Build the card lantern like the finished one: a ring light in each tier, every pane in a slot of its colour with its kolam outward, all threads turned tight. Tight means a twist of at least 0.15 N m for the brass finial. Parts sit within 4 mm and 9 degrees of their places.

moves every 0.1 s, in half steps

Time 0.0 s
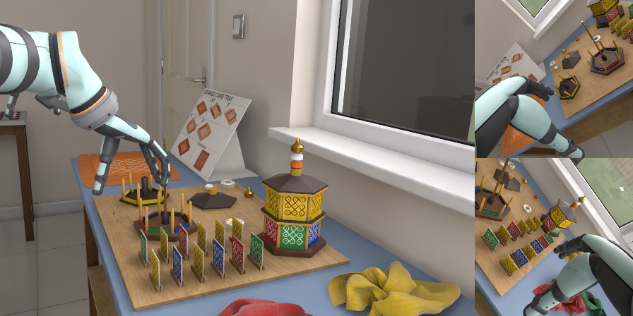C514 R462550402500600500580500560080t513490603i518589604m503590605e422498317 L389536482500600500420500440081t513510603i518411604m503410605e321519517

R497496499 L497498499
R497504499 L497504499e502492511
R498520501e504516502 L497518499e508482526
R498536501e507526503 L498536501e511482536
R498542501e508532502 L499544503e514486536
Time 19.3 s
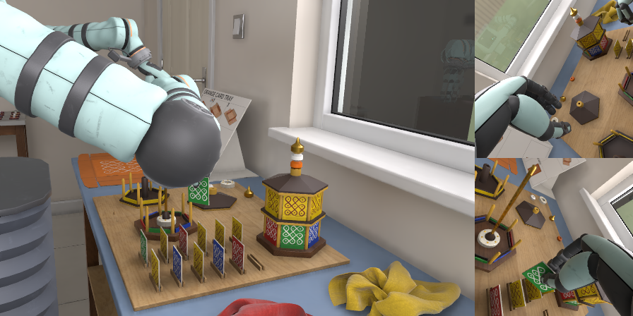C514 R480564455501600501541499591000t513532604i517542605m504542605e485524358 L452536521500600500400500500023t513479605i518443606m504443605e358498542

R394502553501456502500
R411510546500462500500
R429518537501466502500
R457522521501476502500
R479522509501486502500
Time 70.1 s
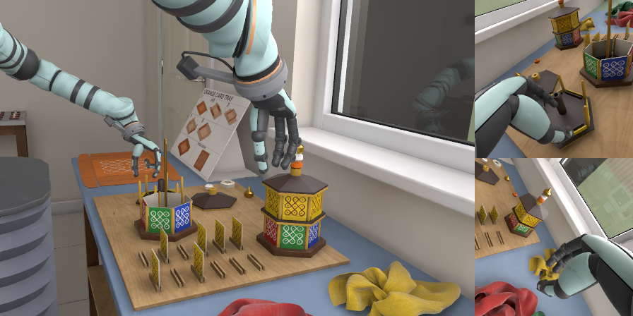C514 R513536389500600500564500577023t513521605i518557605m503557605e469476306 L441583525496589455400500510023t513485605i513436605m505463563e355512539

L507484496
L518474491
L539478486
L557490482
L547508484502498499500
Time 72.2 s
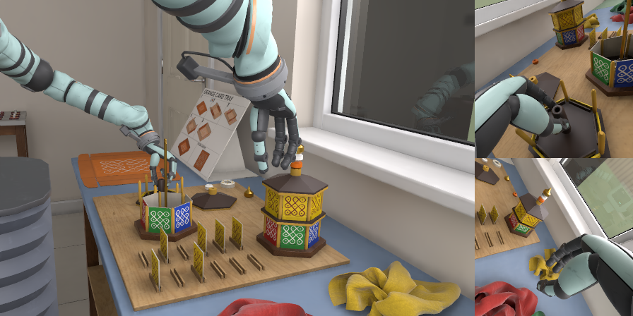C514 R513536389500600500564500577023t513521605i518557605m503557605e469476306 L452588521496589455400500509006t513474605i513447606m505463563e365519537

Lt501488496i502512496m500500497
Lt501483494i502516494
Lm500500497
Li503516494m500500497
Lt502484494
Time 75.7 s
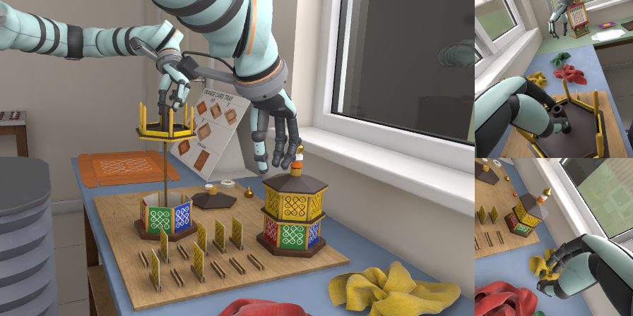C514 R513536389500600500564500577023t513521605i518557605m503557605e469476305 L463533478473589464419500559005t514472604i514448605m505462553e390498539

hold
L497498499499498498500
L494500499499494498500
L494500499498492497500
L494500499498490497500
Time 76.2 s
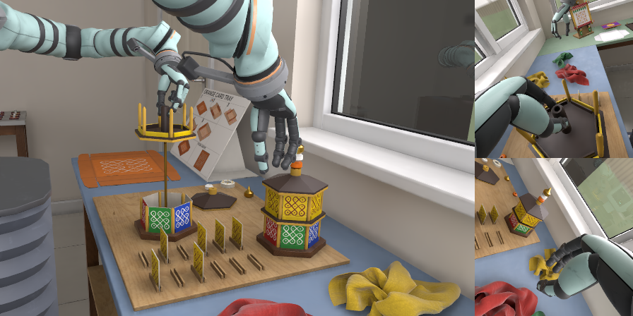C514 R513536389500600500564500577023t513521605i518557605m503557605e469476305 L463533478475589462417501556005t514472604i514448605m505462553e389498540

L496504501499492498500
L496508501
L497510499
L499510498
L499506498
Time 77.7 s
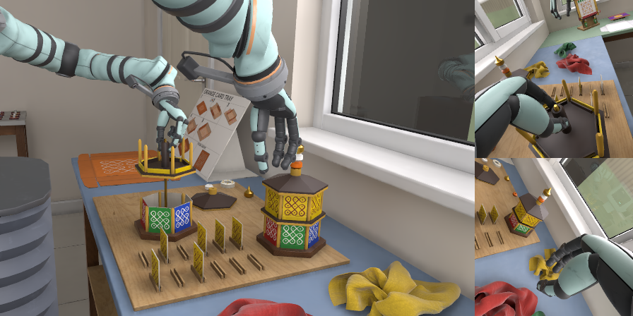C514 R513536389500600500564500577023t513521605i518557605m503557605e469476306 L462555478478589461415502552005t514472604i514448605m505462553e386510538

L498564501
L497558499
L497548499
L498534501
L499522498
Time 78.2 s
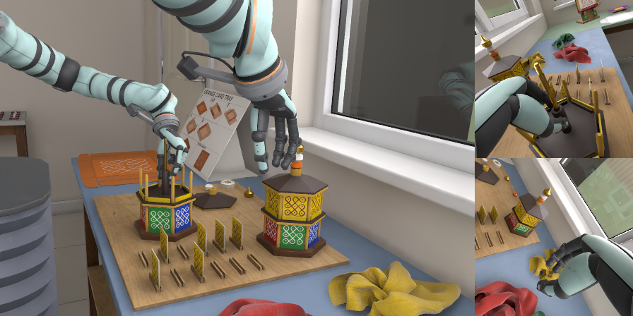C514 R513536389500600500564500577023t513521605i518557605m503557605e469476306 L463570478478589461415502552005t514472604i514448605m505462553e386519535

L497510499
hold
hold
hold
L500496500t501492498i501508498
Lt499500500i500501500
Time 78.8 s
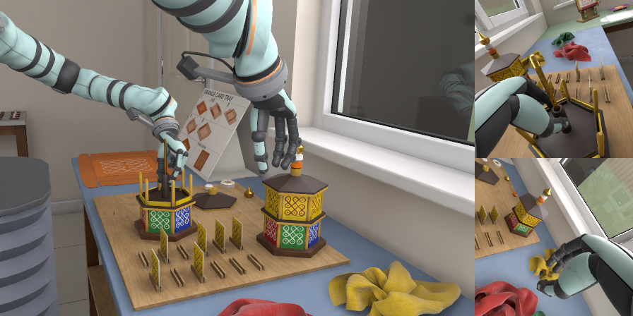C514 R513536389500600500564500577023t513521605i518557605m503557605e469476306 L463571478478589461415502552005t514472604i514448605m505462553e386520534

L497496499t500501500i500499500
L497496499t500501500i500499500
L497494499t500502500i500498500
L497490499t500502500i500497500
L498476501t500509500i500492500m500501503
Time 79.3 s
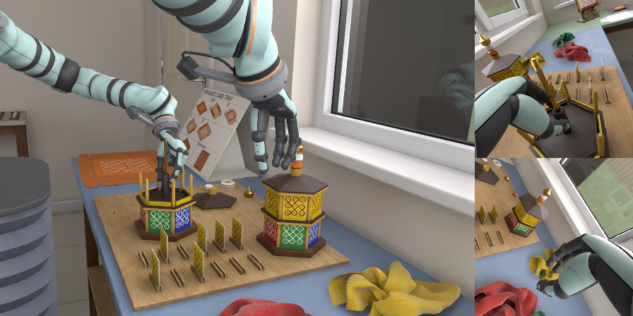C514 R513536389500600500564500577023t513521605i518557605m503557605e469476306 L462570478478589461415502552010t514476605i513444606m505462553e386519535

L498464501t500514500i500487500m500500505
L499464503500494500500t499517500i499483500m500500505
L501470509500486500500t499516500i499485500m500500505
L504478517500480500500m500501504
L505482523502478499500m500501503
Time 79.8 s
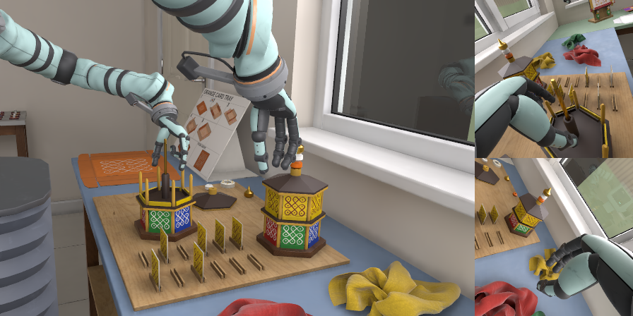C514 R513536389500600500564500577023t513521605i518557605m503557605e469476306 L464563481483590459409502542041t513497605i512424606m505463561e384514537

L510486537502472499500
L514488546502468499500m500500501
L513492542502472499500m500500501
L509494532502480499500
L504494517502488499500
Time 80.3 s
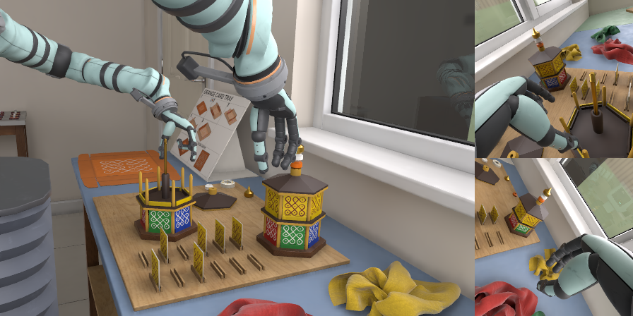C514 R513536389500600500564500577023t513521605i518557605m503557605e469476306 L468561491493590458402502520042t513498605i512423606m505464562e380510539

hold
L499498498500500500500
L499498498
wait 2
Lt500501500i501498500m500500504
Lt500505500i502494500m499499517
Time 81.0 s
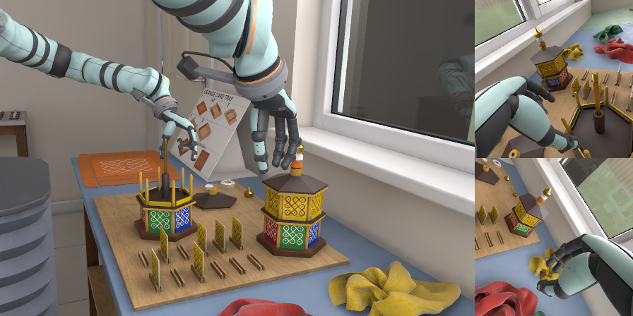C514 R513536389500600500564500577023t513521605i518557605m503557605e469476306 L468561491494590457402502519042t513498605i513423606m505464563e380510539

Lt500509499i504490499m498481535
Lt500510498i504490498m498454537
Lt500508498m499455524
Lt500505499i502497499m500466508
Lm500483500
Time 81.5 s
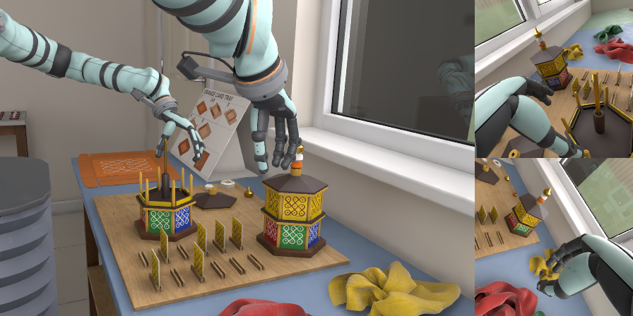C514 R513536389500600500564500577023t513521605i518557605m503557605e469476306 L468561491494590457402502519081t513510603i517411604m503418606e380510539

hold
Lt500496501i500503501m500500499
L499494506500492500500t500490502i500509502m500508500
L503488515502478499500t500491501i500509501m500512500
L513490542503462501500t500493500m500505500
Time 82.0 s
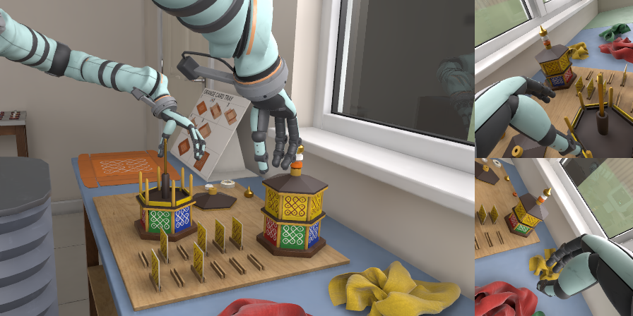C514 R513536389500600500564500577023t513521605i518557605m503557605e469476306 L468560492496590457401502514076t513505604i518417605m503416605e378509540

L525498575503448501500t500496500i500504500m500505500
L534508600503442501500i500502500m500502500
L540518612506442501500i500501500m500501500
L542530616506442501500t500496500i500502500m500501500
L540540612504444502500t500490500i500505500m500503500
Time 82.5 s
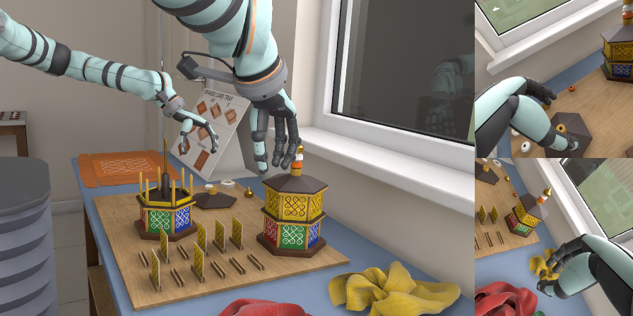C514 R513536389500600500564500577023t513521605i518557605m503557605e469476306 L479564519516592464408501461064t513499605i518422605m503422605e379510540

L539550611504444502500t500499500i500501500m500501500
L540558608504444502500
L540564605504446502500
L541568602505446504500
L536566588505448504500
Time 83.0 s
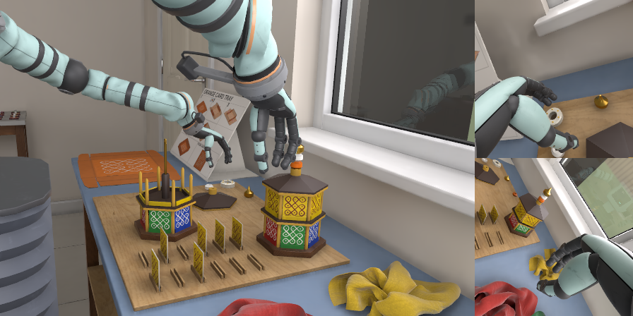C514 R513536389500600500564500577023t513521605i518557605m503557605e469476306 L492580549529593477439499421061t513497605i518424605m503424605e393521532

L530564571504452502500t500501500
L518552546504462502500
L506538520504474502500
L499522506503486501500
hold
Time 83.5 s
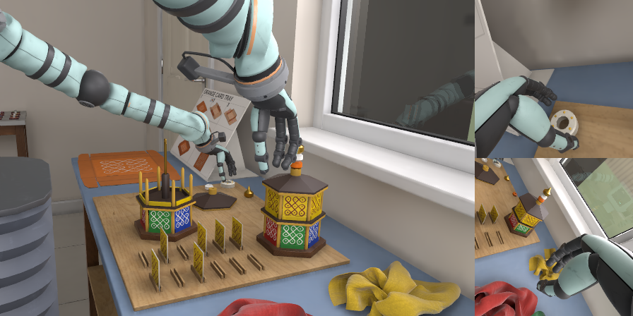C514 R513536389500600500564500577023t513521605i518557605m503557605e469476305 L497593560532594488465500406062t513498605i518424605m503424605e408526520

hold
hold
L497506499t500499500i500501500m500501500
L497514499501500502500t500496500i500505500m500505500
L497516499
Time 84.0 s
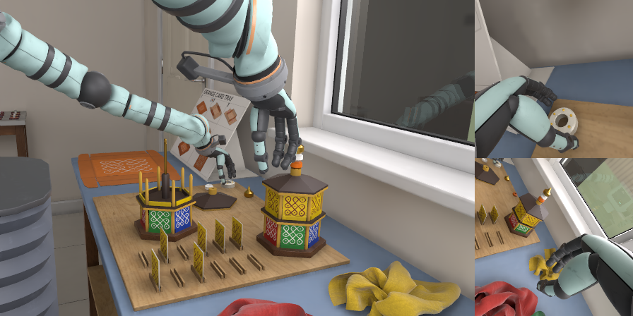C514 R513536389500600500564500577023t513521605i518557605m503557605e469476305 L497595561532594488465500406059t513497605i518425605m503425605e410527518

L497514499t500496500i500505500m500505500
L496508498t500496500i500505500m500505500
Lt500496500i500505500m500505500
Lt500496500i500505500m500505500
Lt500496500i500505500m500505500
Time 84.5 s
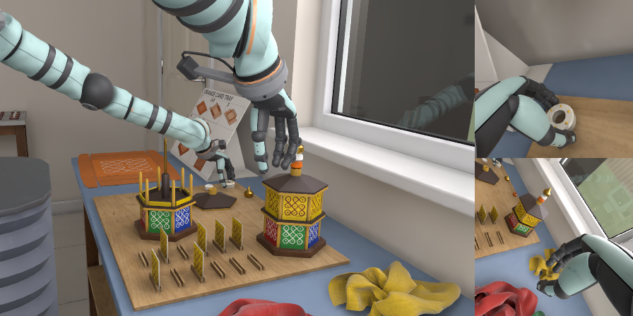C514 R513536389500600500564500577023t513521605i518557605m503557605e469476305 L496598561532594489465500406046t513491605i518433605m504432605e411527516

Lt500496500i500505500m500505500
Lt500496500i500505500m500505500
Lt500501500i500501500m500505500
Lm500505500
Li500499500m500506500
Lt500495499i500503499m500501499
Lt501488499i500507499m500503499
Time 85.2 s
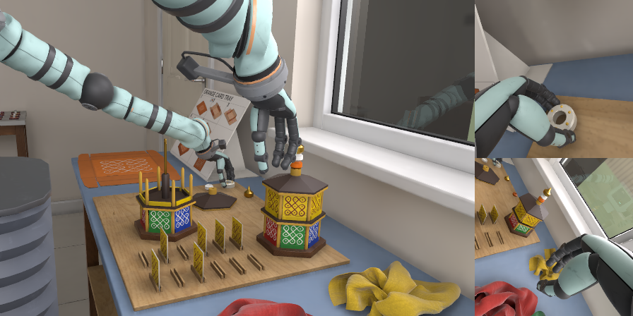C514 R513536389500600500564500577023t513521605i518557605m503557605e469476305 L496598561532594489465500406041t513490605i518437605m504437606e411527516

Lt501482497i500511498m500504498
Lt501488499i500508499m500504499
L497494499
L496476498500506500500
L496452493500514500500e468482538
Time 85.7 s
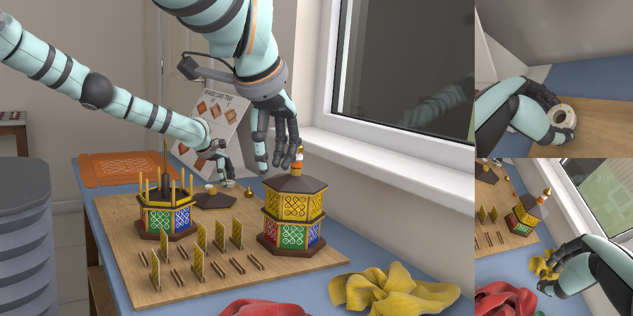C514 R513536389500600500564500577023t513521605i518557605m503557605e469476305 L497596561531594488464500407038t513488604i518438605m503437605e410527518

L491426479499528498500t501488498e446470557
L485408459497544499500t501486498i499509498m500504499e432464564
L475406433498552501500t501485498i499510498m500505499e429460559
L469410413498556501500t501484498i499511498
L468416404497558499500
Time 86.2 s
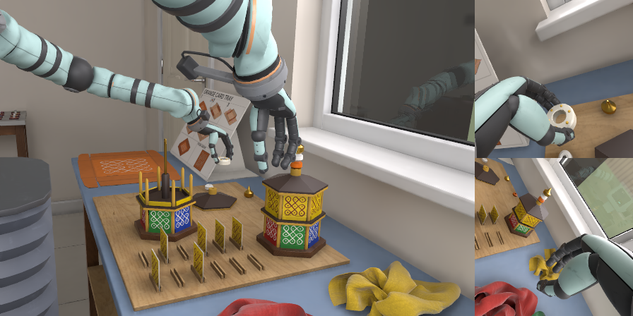C514 R513536389500600500564500577023t513521605i518557605m503557605e469476305 L492574547524594477431500428038t513488604i518438605m503437605e392517534

L468420399497560499500
L467422402498564501500
L468424404498568501500
L464430402497570499500
L461436397496568501500
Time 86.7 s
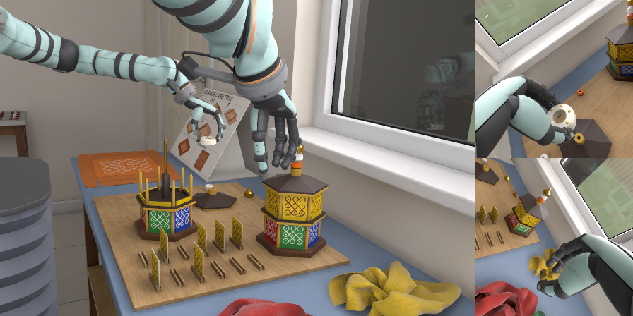C514 R513536389500600500564500577023t513521605i518557605m503557605e469476305 L482554520507594468402500480038t513488605i518438605m503437605e383506540

L457442394497562502500
L454448389498560501500
L450454384498558501500
L450460384497554499500
L456472397497550499500
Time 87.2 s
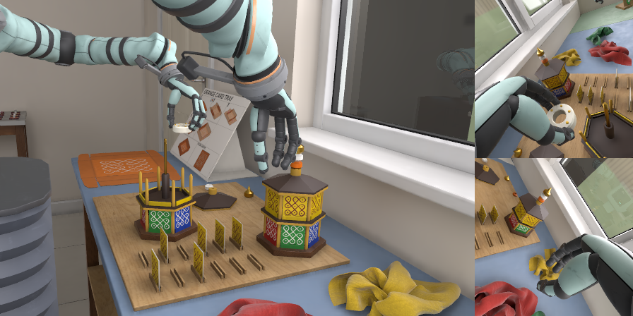C514 R513536389500600500564500577023t513521605i518557605m503557605e469476306 L469542490489594469406500534038t513488605i518438605m503437605e384502540

L464484416498546501500
L477498446498536501500
L488510474498522501500
L495510492498510501500t500487498i499509498m501504499
L498502497498504501500t500490498i500508498m501503499
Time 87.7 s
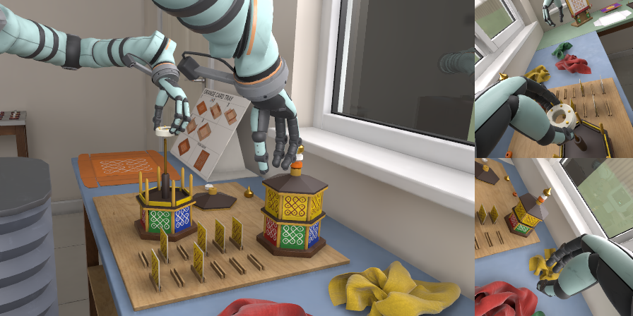C514 R513536389500600500564500577023t513521605i518557605m503557605e469476306 L463542477480594473419499558038t513488605i518438605m503437605e389504539

hold
Li500507499
L498498501499500498500t500488499
L496508501498498497500
L494520502497496495500
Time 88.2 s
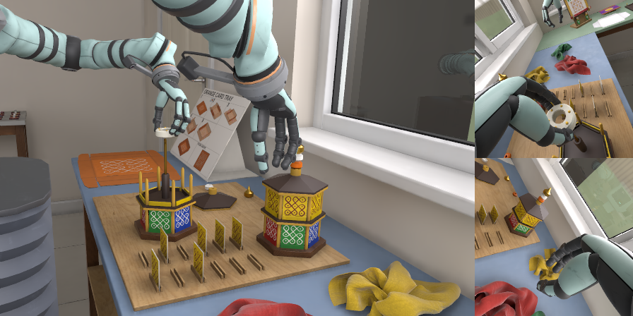C514 R513536389500600500564500577023t513521605i518557605m503557605e469476305 L463542477480594472419500559038t512488604i518438605m504437605e389505538

L494534502
L496546501499500498500
L497562499
L499572498t502489499
L499558498t502488498i499508498
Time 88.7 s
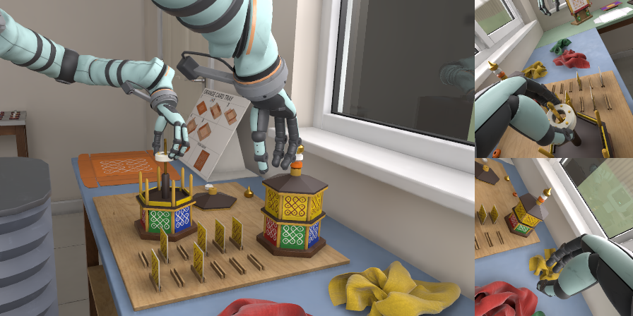C514 R513536389500600500564500577023t513521605i518557605m503557605e469476306 L462558477482594470418503558038t512488605i518438605m504436605e386514536

L497540499t502486498i499509498m500504499
L497528499t501488498i499508498
L497524499t501489499m500503500
L498528501
L498532501
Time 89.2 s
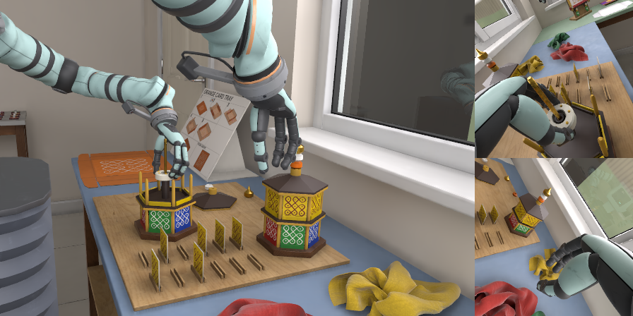C514 R513536389500600500564500577023t513521605i518557605m503557605e469476305 L462568477482594470418503558038t513488605i518438605m504436605e386520534

L497538499
L497542499
L498536501
L499524498
L499510498
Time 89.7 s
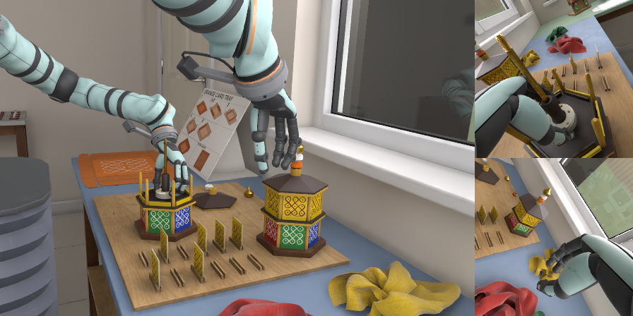C514 R513536389500600500564500577023t513521605i518557605m503557605e469476306 L462578477482594470418503558038t513488605i518438605m504437605e386526532

hold
hold
Lt500491499i500505499
L498496501t500497500i500502500m500501500
Lt500501500i500499500m500499500
Lt500501500i500499500
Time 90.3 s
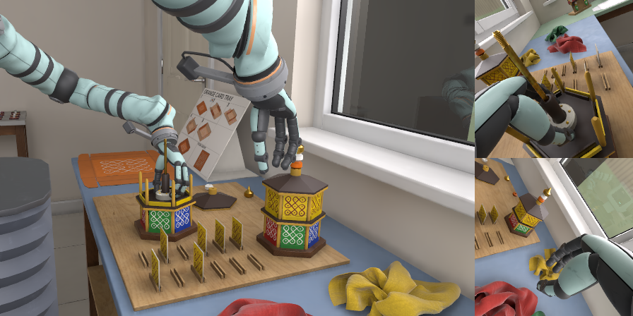C514 R513536389500600500564500577023t513521605i518557605m503557605e469476306 L463578477482594470418503558040t513489605i518437605m504436606e386526532

L497494499t500502500i500498500m500498500
L497488499t500502500i500498500m500497500
L497466499t500504500i500496500m500495500
L497440499t500502500i500495500m500495500
L498432501
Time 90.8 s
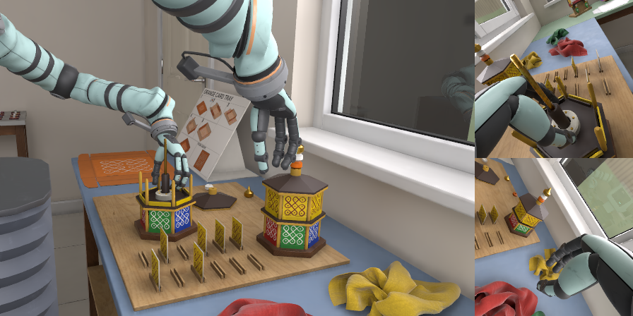C514 R513536389500600500564500577023t513521605i518557605m503557605e469476305 L462571477482594470418503558048t513493605i518432605m504431606e386522534

L499432498500496500500t500499500m500499500
L497432492505482497500
L498434482511468495500
L499444458517450496500
L501454432522436497500
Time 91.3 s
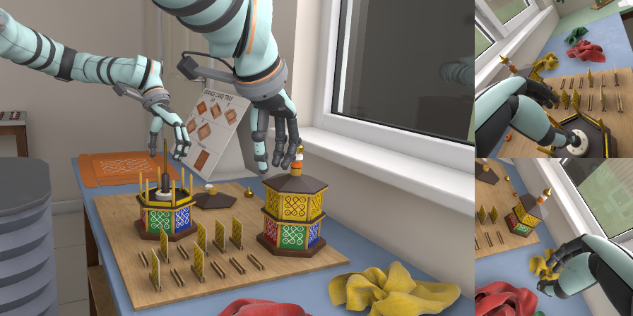C514 R513536389500600500564500577023t513521605i518557605m503557605e469476305 L463555473491597476407501537049t513492605i518431605m504430606e387511538

L505484409522428497500
L510518395522426497500
L514552397522430500500
L516580411521438503500
L511596433517454503500
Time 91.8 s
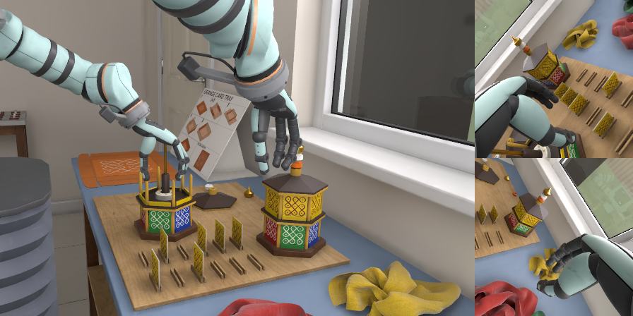C514 R514537389500600500564500577023t513521605i518557605m503557605e469476306 L466563448501600495404500473049t513492605i518430605m504430606e415526514

L506604458511468502500
L500590481505482504500
L497564495501492502500
L497536499
hold
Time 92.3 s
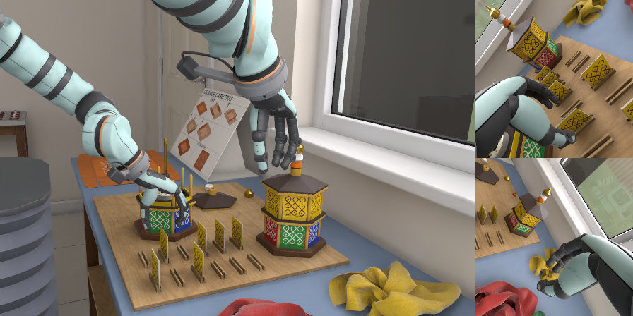C514 R513536389500600500564500577023t513521605i518557605m503557605e469476306 L467583442501600500409501458049t513492605i518430605m504430606e416537501

hold
hold
L496502501t500499500i500502500m500502500
L496506501t500495500i500505500m500505500
L498506501i500505500m500505500
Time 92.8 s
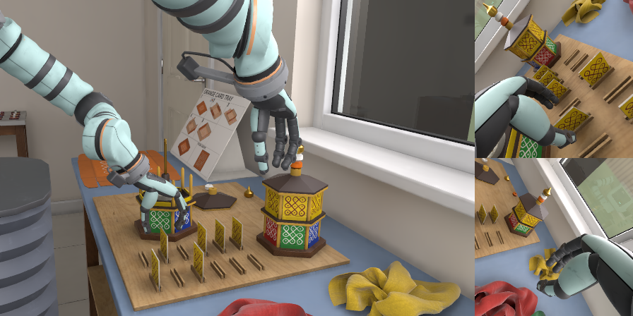C514 R513536389500600500564500577023t513521605i518557605m503557605e469476306 L467585442500600500409500458046t513491605i518432605m504432606e415538501

L498506501501500502500t500496500i500505500m500506500
L498506501t500496500i500505500m500506500
L497506502t500496500i500505500m500506500
L496506501t500496500i500505500m500506500
L497506499t500495500i500505500m500506500
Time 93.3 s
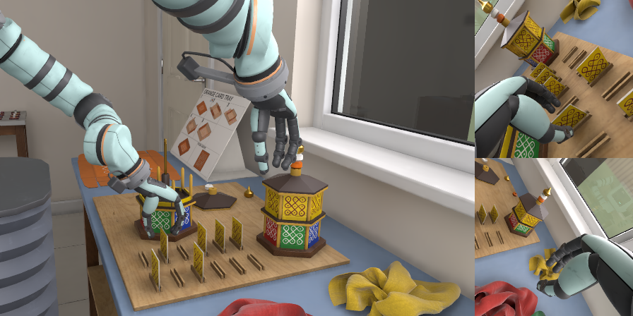C514 R513536389500600500564500577023t513521605i518557605m503557605e469476306 L467587442500600500409500458031t513484605i518440605m504441606e415538501

L498504501t500495500i500505500m500506500
L498504501t500495500i500505500m500506500
L498504501t499494500i500505500m500506500
L498504501t499494500i500505500m500506500
L496506501t500494499i500505500m500506499
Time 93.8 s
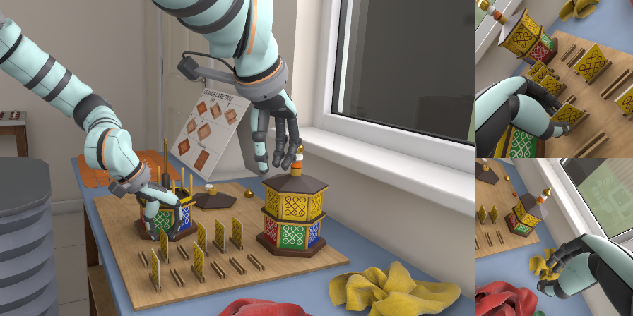C514 R513536389500600500564500577023t513521605i518557605m503557605e469476306 L467589442500600500409500458015t513476605i518448605m504450606e415539501

L496504501t500494499i500505500m500506499
Lt500495500i500505500m500506500
L498498501i500505500
Lt500496500i500505500m500503500
Lt500495500i500505500
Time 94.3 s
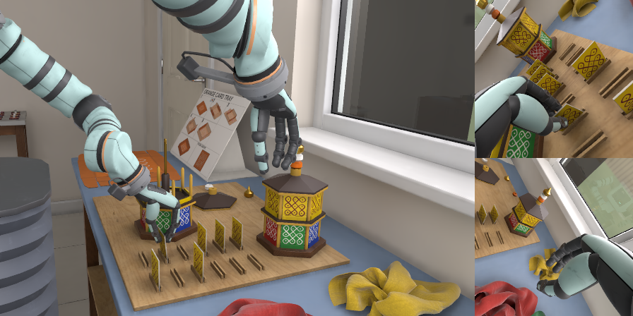C514 R513536389500600500564500577023t513521605i518557605m503557605e469476306 L467590442500600500409500458002t513470605i518455606m504457606e415539501

Lt500498499i500502499
Lt501495498i499503498m500503498
Lt501491496i499505497m500505497
L497494499t501489496
L497476499e508490504
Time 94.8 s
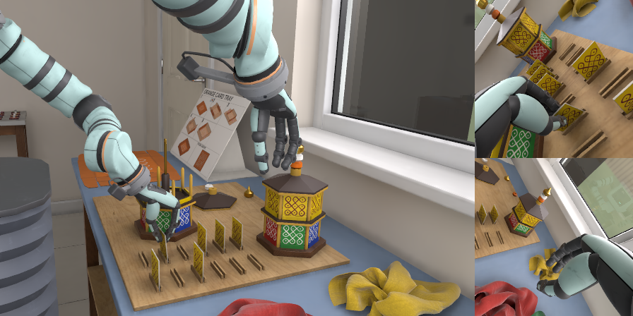C514 R513536389500600500564500577023t513521605i518557605m503557605e469476306 L467590442500600500409500458000t513468604i517458604m503458605e415539500

L497452502e510484508
L495424503500504500500t501491497e510478515
L491402504500512500500e511470521
L481386510500524500500e511456538
L473380520500538500500
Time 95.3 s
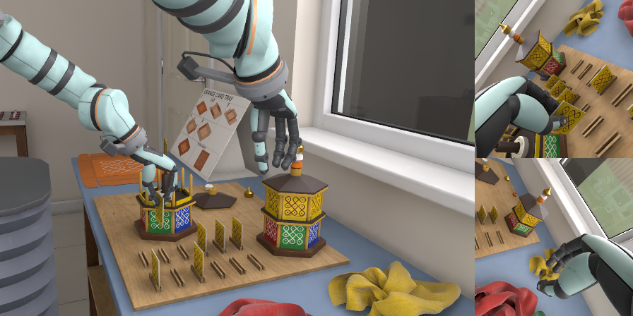C514 R513536389500600500564500577023t513521605i518557605m503557605e469476306 L465568443500600500405500468000t513468604i517457605m503458605e417531506

L469386537500550500500
L469396554500558500500
L468422579500560500500
L468448600500560500500e378452599
L469476616500554500500e356462583
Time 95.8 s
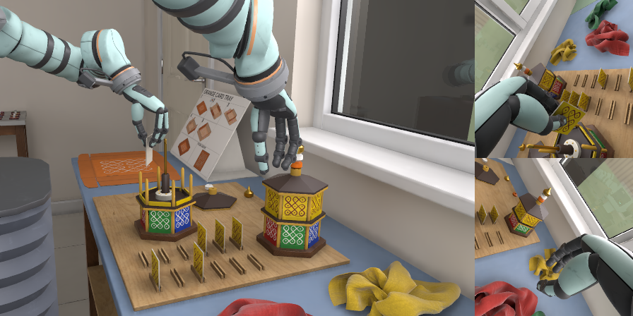C514 R513536389500600500564500577023t513521605i518557605m503557605e469476306 L457545461500600500402500520000t513468604i517457605m503458605e401514531

L472500618500548500500e358466560
L478524601500544500500
L483540573500538500500
L491542542500526500500
L497534514502514499500
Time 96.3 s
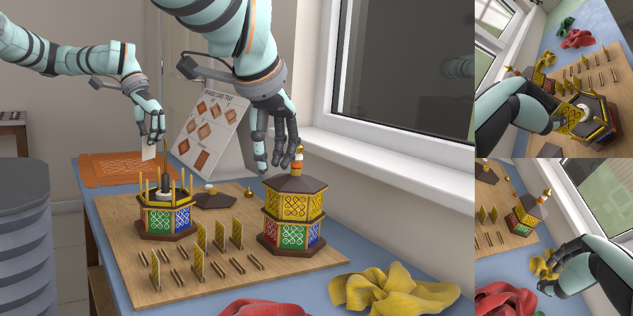C514 R513536389500600500564500577023t513521605i518557605m503557605e469476305 L452552484500600499416500554000t513468604i517457605m503458605e374510540

L498516501502506499500t500491497
L497502499
L497498499
hold
L497498499500502500500
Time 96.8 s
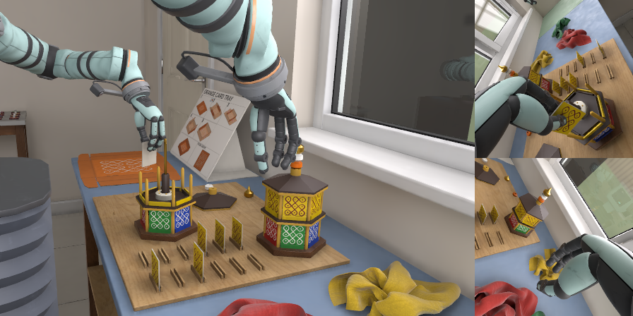C514 R513536389500600500564500577023t513521605i518557605m503557605e469476306 L452554484500600500417500556000t513468604i517457605m503458605e373511540

L499502498502506499500
L499508498503510498500
L498516497502512496500
L498526497501508497500
L497542499502504499500
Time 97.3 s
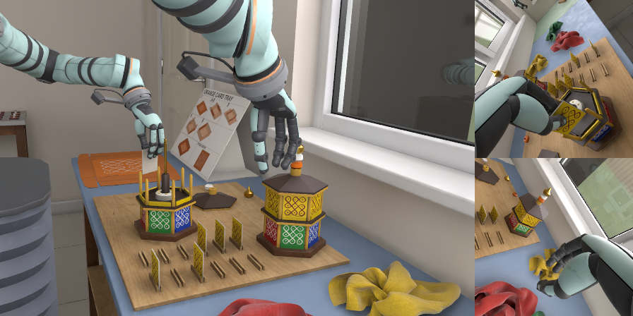C514 R513536389500600500564500577023t513521605i518557605m503557605e469476306 L453560484502600501422501563000t513468604i517457605m503458605e373514539

L497554499
L498546501
L497530499
L497522499t499491497m501505498
L499516498
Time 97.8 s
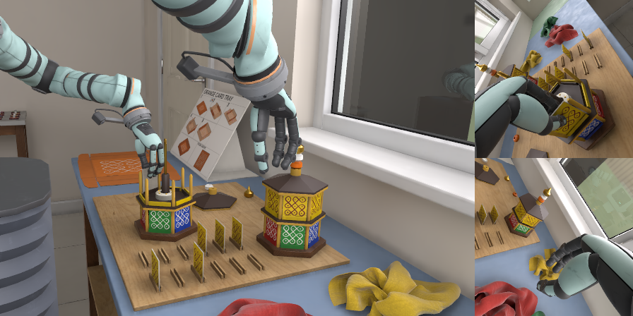C514 R513536389500600500564500577023t513521605i518557605m503557605e469476306 L452570484502600502422501563000t512468604i517457605m504458605e372520537

L499508498
hold
L498498501
hold
Lt499493498i500503499m500503498
Lt500498499i500501499m500501499
L497496499t500501500i500499500m500499500
